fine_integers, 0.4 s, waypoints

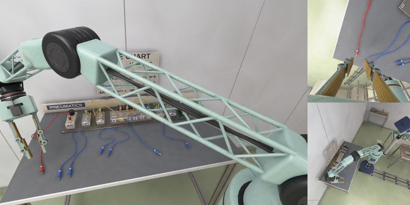R 796 -490 106, -22 49 -84, -94 -34 5, 45. Base. Camera 434 107 721, -23 -80 -56, -97 25 5
79613,-49017,10581,-22533,16087,6974,4550,0,0,0

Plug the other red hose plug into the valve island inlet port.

80121,-47513,6035,-21142,14598,8585,4549,0,6,0
